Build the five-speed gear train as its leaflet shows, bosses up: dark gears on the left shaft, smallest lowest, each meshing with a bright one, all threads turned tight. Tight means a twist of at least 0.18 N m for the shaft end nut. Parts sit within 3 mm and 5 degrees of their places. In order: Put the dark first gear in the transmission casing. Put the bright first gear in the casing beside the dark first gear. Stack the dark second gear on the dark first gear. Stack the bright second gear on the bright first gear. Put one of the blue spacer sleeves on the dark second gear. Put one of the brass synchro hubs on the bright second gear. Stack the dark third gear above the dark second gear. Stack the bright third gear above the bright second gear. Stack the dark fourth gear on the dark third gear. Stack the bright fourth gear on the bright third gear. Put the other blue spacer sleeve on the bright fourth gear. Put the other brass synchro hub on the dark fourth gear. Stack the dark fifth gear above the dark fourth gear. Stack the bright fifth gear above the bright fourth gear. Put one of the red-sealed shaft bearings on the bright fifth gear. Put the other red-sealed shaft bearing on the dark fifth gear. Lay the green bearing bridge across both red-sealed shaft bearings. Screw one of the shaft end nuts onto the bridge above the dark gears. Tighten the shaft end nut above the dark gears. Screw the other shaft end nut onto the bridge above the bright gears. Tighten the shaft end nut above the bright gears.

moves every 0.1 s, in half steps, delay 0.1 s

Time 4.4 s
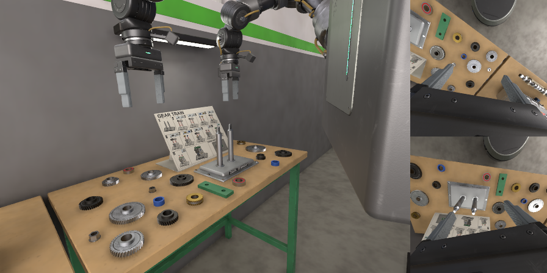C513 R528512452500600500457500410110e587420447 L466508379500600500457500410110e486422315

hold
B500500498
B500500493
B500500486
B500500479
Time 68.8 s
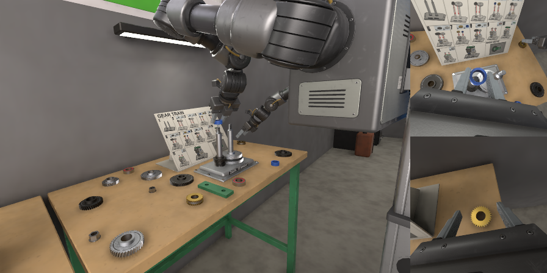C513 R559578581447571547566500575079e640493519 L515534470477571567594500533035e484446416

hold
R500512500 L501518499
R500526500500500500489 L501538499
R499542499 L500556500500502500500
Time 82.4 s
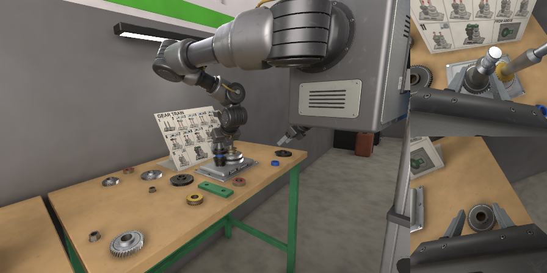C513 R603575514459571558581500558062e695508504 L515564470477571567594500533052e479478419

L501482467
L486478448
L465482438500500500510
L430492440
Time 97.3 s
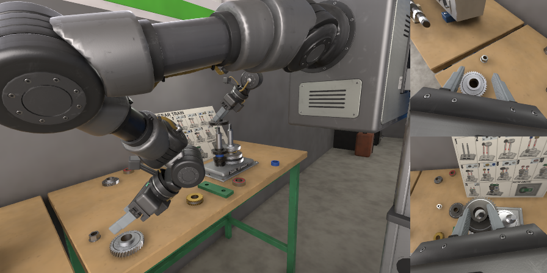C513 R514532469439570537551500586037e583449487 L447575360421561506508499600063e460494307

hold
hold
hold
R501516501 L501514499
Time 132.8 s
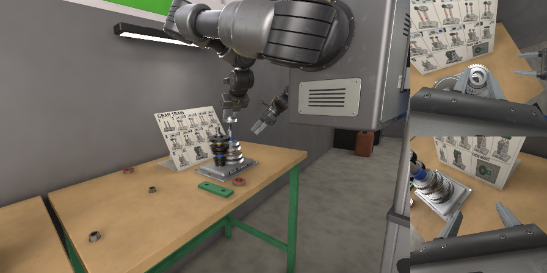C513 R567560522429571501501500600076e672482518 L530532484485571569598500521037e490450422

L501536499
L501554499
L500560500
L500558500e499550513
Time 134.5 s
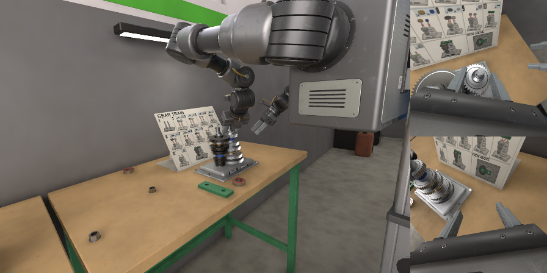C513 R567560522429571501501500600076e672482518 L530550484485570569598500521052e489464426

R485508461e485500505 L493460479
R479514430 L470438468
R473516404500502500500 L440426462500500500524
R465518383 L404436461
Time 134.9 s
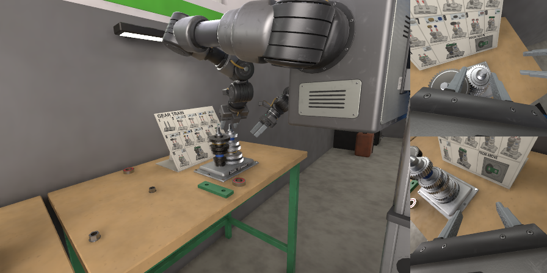C513 R564562513429571501501500600076e669482518 L526542480485570569598500521052e487458423

R459516375500502500500 L379456464
R454514372500502500500 L361480472e386518362
R451512372500502500500 L357498479500496500500
R450512374500502500500e378530497 L357512487500490500500
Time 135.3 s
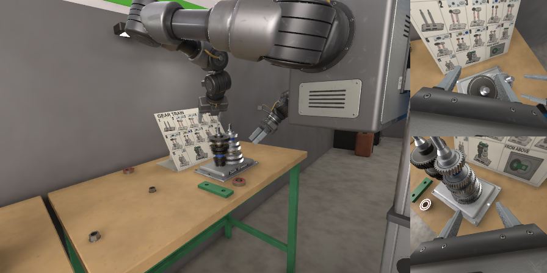C513 R556565488429571502503500600076e657489520 L503534474485571569598500521076e467455401

R450512376500502500500e364530486 L360524493500482500500
R444514379500504500500e348526476 L363532498500476500500
R441518379e338526458 L363540501500472500500
R438522382500502500500e335522441 L364544505501472501500
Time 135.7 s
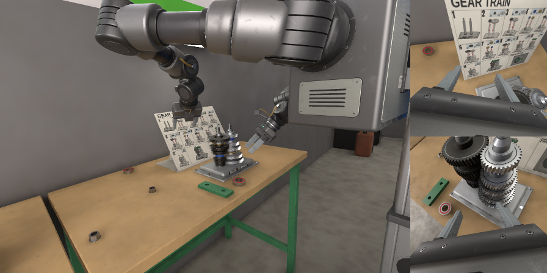C513 R545568464429571504505500600076e631495517 L475539472476571566594500534076e456463382

R438526385500502500500e340522427 L366550510500470500500
R443530392500502500500e357526418 L370554514500470500500
R450534408500502500500e385530417 L373558517501472501500
R465532433500502500500 L377564521501480501500
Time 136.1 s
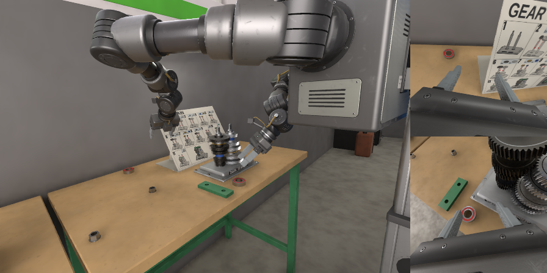C513 R533573442429571505506500600076e600500504 L449549474464571560586500551076e454471379

R478526457 L380568523501486501500
R490514479 L382572525500492500500
L385574528
R500500500 L396572527
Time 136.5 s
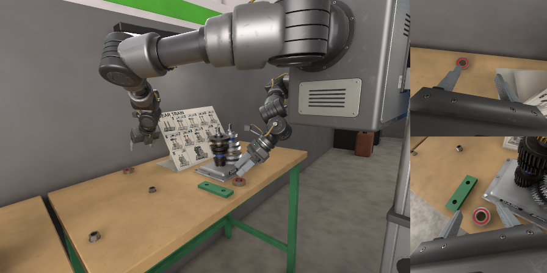C513 R529578434429571505507500600076e589505495 L424563479459571557581500559076e455481383

L409570526
L434558520501500501500
L459542513
L483522509
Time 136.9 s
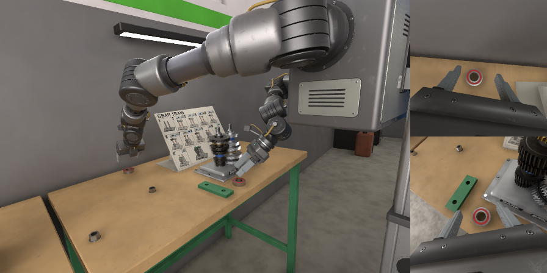C513 R529578434429571505507500600076e589505495 L408576483459571557581500559076e460494393

hold
hold
hold
hold
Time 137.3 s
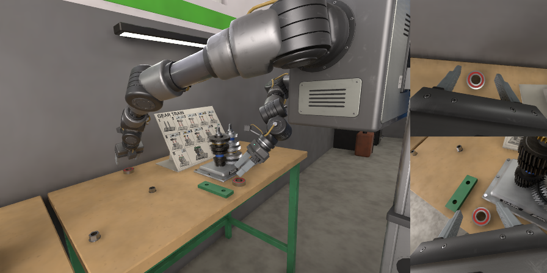C513 R529578434429571505507500600076e589505495 L406577483459571557581500559076e463498395

hold
R500512500
R501526499500500500489
R500540497
R500546500
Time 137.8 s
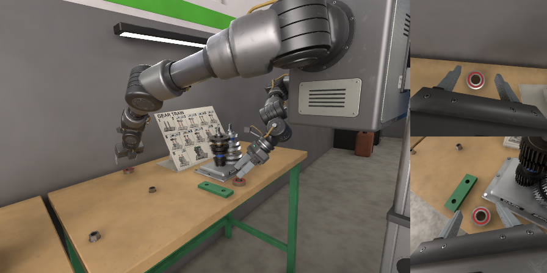C513 R529580434429571505507500600076e590506495 L406577483459571557581500559076e463498395

R500542500
R500532500
R501516499
R501506499
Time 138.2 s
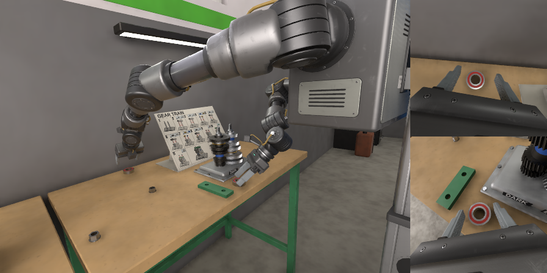C513 R529588434430571505507500600065e590510494 L406577483459571557581500559076e463498395

hold
hold
R500500500500500500460
R500500500500500500460
R500500500500500500460
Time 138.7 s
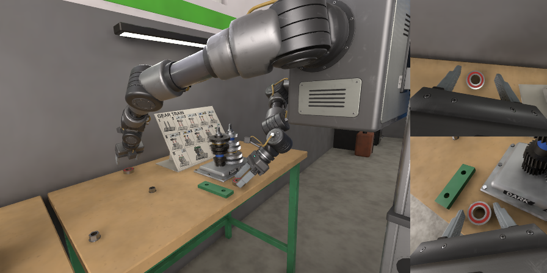C513 R529589434429571505507500600065e590510493 L406577483459571557581500559076e463498395

R500500500500500500460
R500496500500500500490
R500480500500500500490
R501456499500500500490
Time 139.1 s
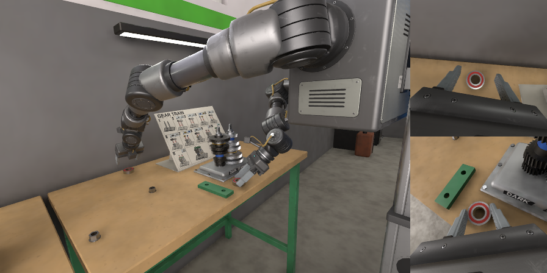C513 R529589434429571505507500600051e590510493 L406577483459571557581500559076e463498395

R501426499e494474506
R500400503e477452500
R499384518e467420499
R498382540e478392509
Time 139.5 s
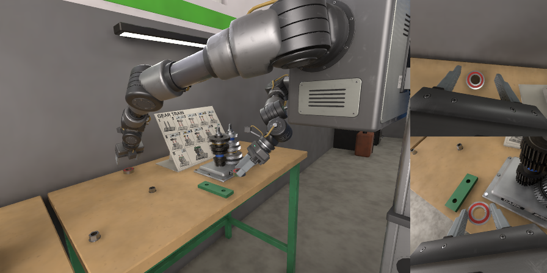C513 R529576434429571505507500600051e589505495 L406577484459571557581500559076e463498395

R498390565
R499398582500504500500
R500404595
R499408599500502500500
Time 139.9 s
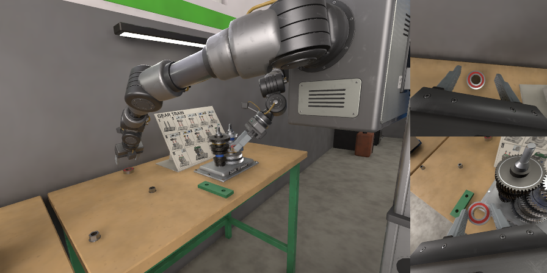C513 R529555444430571505508500600051e591485500 L406577483459571557581500559076e463498395

R498416603500502500500
R496424605
R498444606501502501500
R498466603501502501500
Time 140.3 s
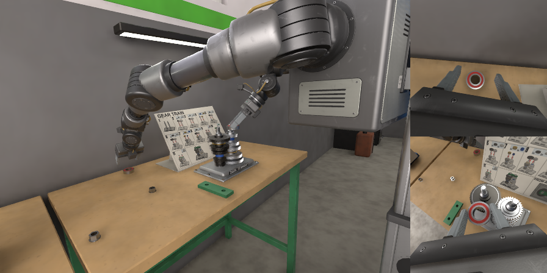C513 R529538465430571506509500600051e610473512 L406577483459571557581500559076e463498395

R499488582
R500502558e544512515
R501504528e520508508
Re509500503
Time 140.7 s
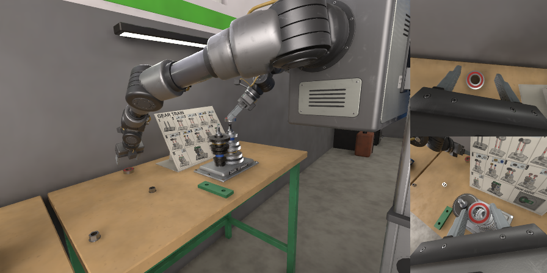C513 R528534481430571507510500600051e623474517 L407577484459571557581500559076e463498395

hold
hold
hold
R500522500 L500512500
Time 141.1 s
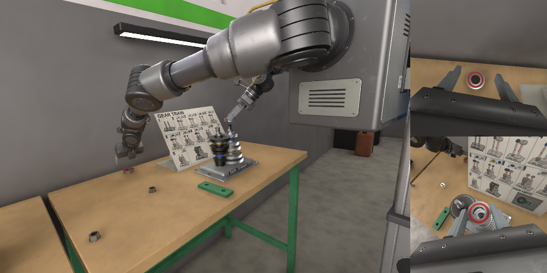C513 R528534483430571508510499599051e624474517 L406577483459571557581500559076e463498395

R500542500 L499526501500500500489
R500556500 L499544501
R499554501 L499546501
R500542500 L500544500
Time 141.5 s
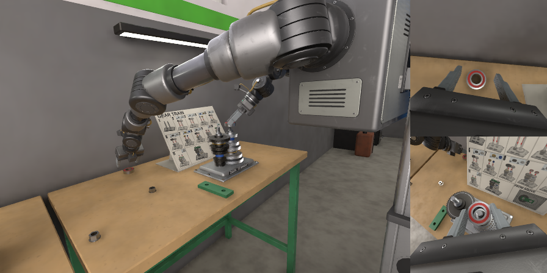C513 R528541483430571508510499599051e625480517 L406582484459571557581500559067e465502397

R501526499 L500530500
L501516499
hold
hold
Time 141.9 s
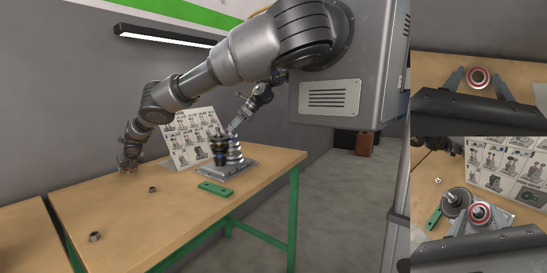C513 R528547483429570508510499599051e625486517 L406589484459571557581500559065e469509400

R500502500499500499515 L500500500500500500460
L500500500500500500460
L500500500500500500460
L500500500500500500460
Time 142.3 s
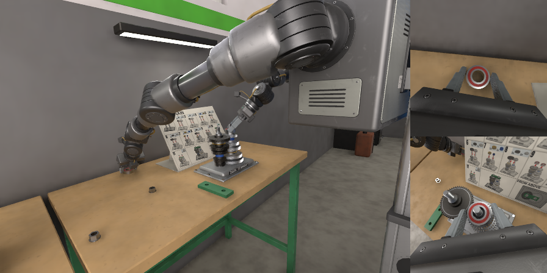C513 R528547483430571507510500599063e625486517 L406589484459571557581500559052e469509400

R503498500 L500496500500500500490
R518488498 L500480500500500500490
R538482501 L500454500500500500490
R570492511 L500420500
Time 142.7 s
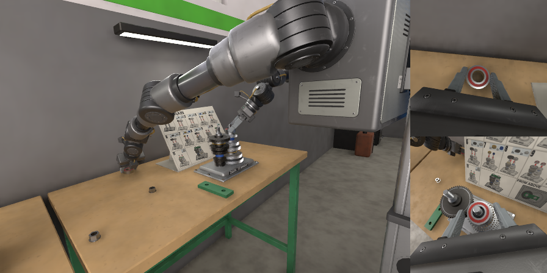C513 R529547483430571507510500599066e626485518 L406588484459571557581500559051e468508400

R594514529500498500485e608512515 L504400499e458412468
R597534560500494500500e639528512 L523394494
R587544592500492500500 L546402489
R574544613500492500500 L576412482500504500500
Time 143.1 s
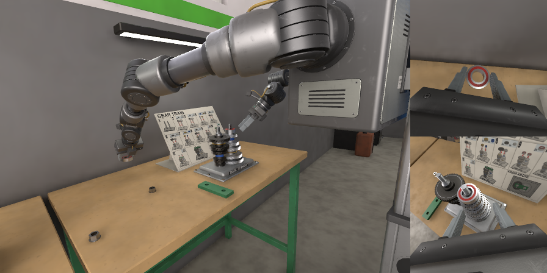C513 R545548488430571506509500600056e645487520 L407571483458571557581500559051e460492393

R564540618499492501500 L597422477500506500500
R562534612 L613432472500508500500
R563530599501494501500 L621440475499510499500
R554522574 L625448479499512499500
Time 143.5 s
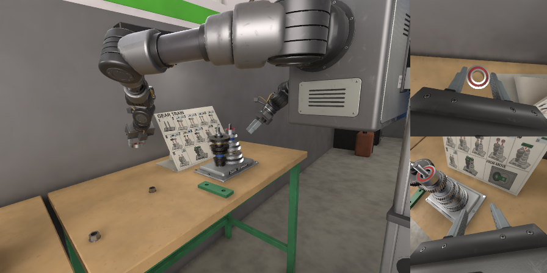C513 R558557511429571502504500600051e668492518 L425555479460570559583500556051e454478382

R539516549 L630454483499512499500e500460489
R520508522e514494497 L631460485500512500500e504462504
R507502507 L633464486500514500500e510460518
L633466489499514499500
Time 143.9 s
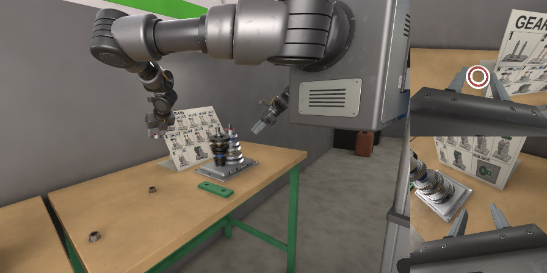C513 R567560521429570501502500600051e675492516 L450545475465570562587500550051e454470378

L633468492499514499500
L634470496500512500500
L637472496500512500500
L639472497499512499500e557448588
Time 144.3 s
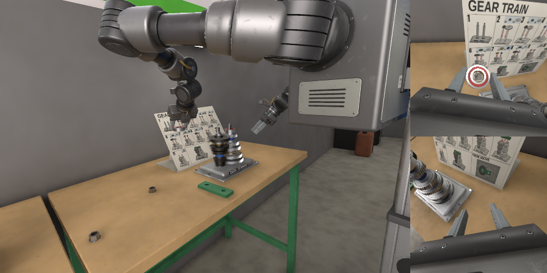C513 R567560522429571502502500600051e675491516 L475539473470570565591500542051e457463386

L637472496499510499500
L630480492500508500500
L619488489500506500500
L590500490499506501500
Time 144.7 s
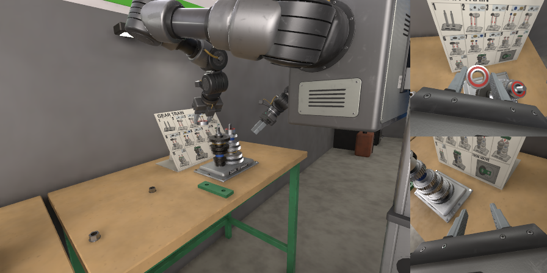C513 R567560522429571502502500600051e675491516 L501534472475570567594500535051e470453403

R500500500 L561508492
L531508494
L511504497
hold
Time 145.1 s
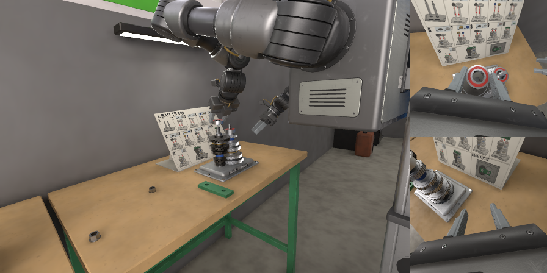C513 R567560522429570502502500600051e675491516 L515534470476571567595501533051e482449415

L500500500
hold
L501510499
L501530499
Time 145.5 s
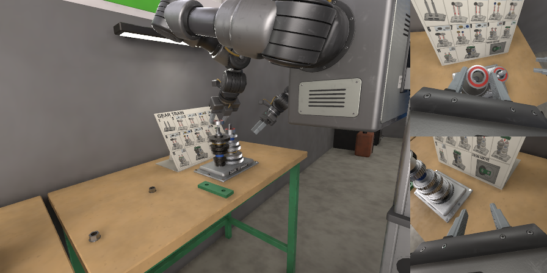C513 R567560522429571502502500600051e675491516 L515534470477571567594500533051e483449416

L500546500
L499554499e497546514
L499548499e496540510
L501534499e496532507
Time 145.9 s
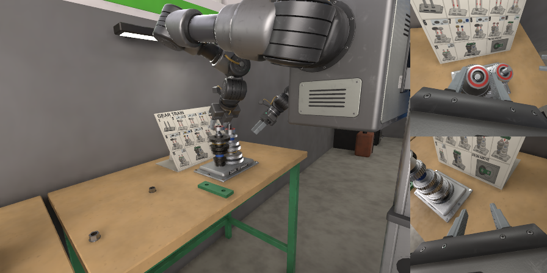C513 R567560522429571502502500600051e675492516 L515542470477571567594500533051e482456418

L501518499e497518503
Le497510500
hold
L500502500
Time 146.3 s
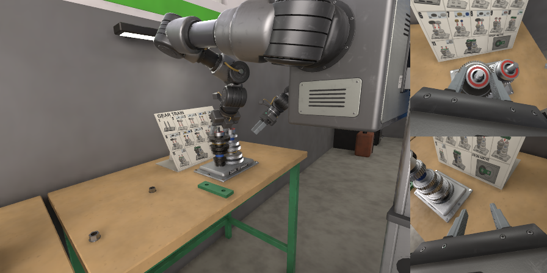C513 R567560522429571502502500600051e675492516 L515547470477570567595500533051e482460419

hold
L500500500500500500500
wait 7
L500500500500500500515
hold
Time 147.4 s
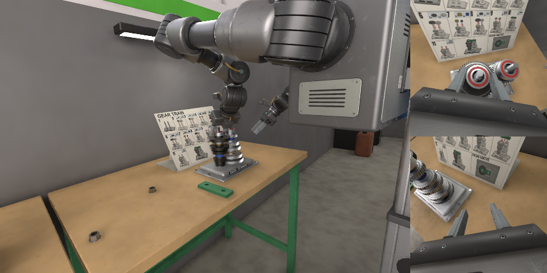C513 R567560522429571502502500600051e675492516 L515547470476570567595500533051e482461419

hold
hold
hold
L504496490496498499500
L509490476489494495500e523462508
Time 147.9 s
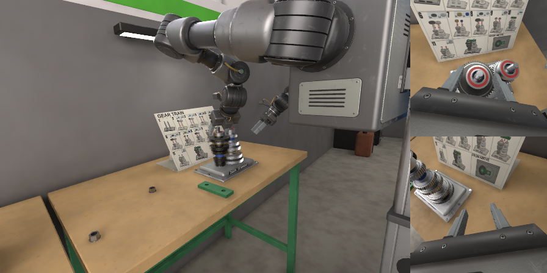C513 R567560522429571502502500600051e675492516 L515547470476570567594500533066e482461419

L520494456480488492500e544436518
L527506437470480488503e554438522
L530520426463474484500e540462516
L528532425457470478500e513488504
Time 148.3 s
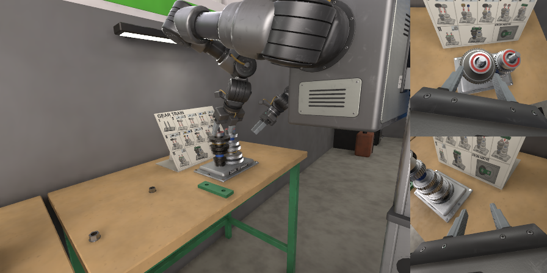C513 R567560522429571502502500600051e675492516 L519547461476581553591500542066e489451422

L521544426456470474500e489510495
L516550429456470471500
L497554431457470470500
L476556433460470467500
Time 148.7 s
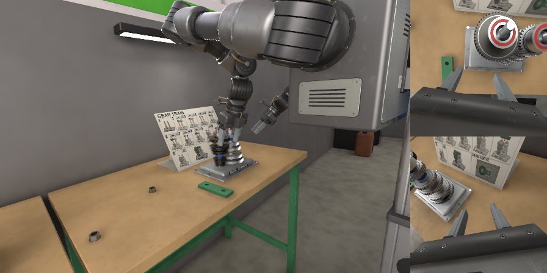C513 R567560522429571502502500600051e675491516 L523555447483596523580500559069e488452422

L451558430467474471500
L429562426476480476500
L431566425486488486500
L448570433e447556440
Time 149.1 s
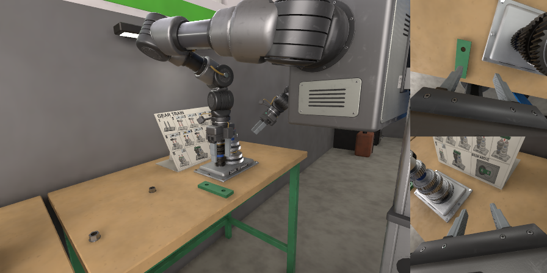C513 R567560522429571502502500600051e675491516 L513567433499600501570500572069e471463409

L469564448e471546467
L485550466e484538482
L494532483
hold
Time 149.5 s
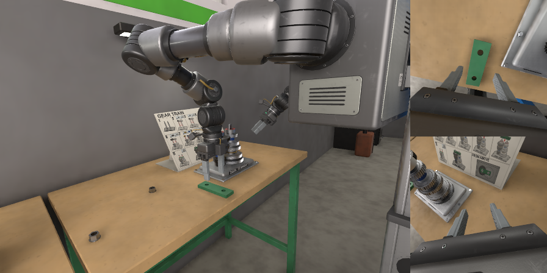C513 R567560522429571502502500600051e675491516 L507578424500600500569500572069e463473400

hold
hold
hold
hold
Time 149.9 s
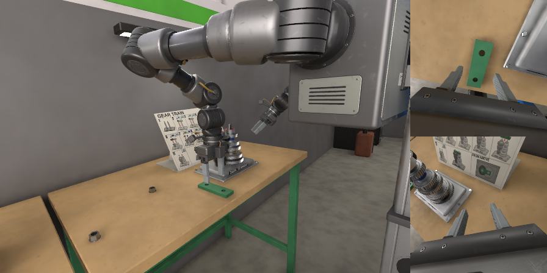C513 R567560522429571502502500600051e675491516 L507580423500600500569500572069e463474400

L500502500
L500512497
L500526497500500500488
L501540499e496544496
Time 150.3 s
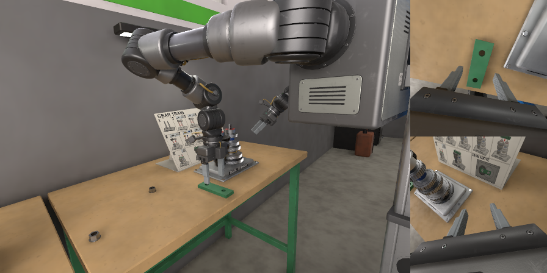C513 R567560522429571502502500600051e675491516 L507581423500600500569500572069e463475400

L501548499e497560492
L500542500e498550493
L499532499e498536493
L500516500e500516497
